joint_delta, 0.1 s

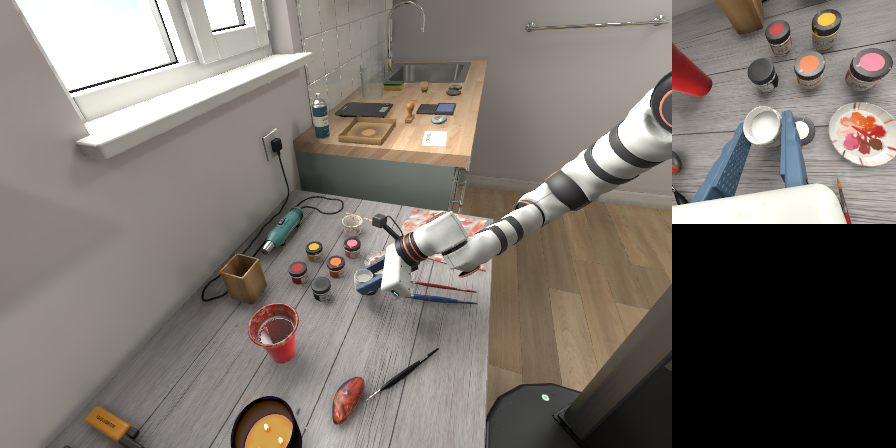R joints -17 32 98 -10 -46 -121, 421 -434 816, 61 -43 -66, -57 -82 0, 43. Torso joints 793. Camera 632 22 1345, -25 -76 -60, -92 38 -9

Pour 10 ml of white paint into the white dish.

R453551535504450614494
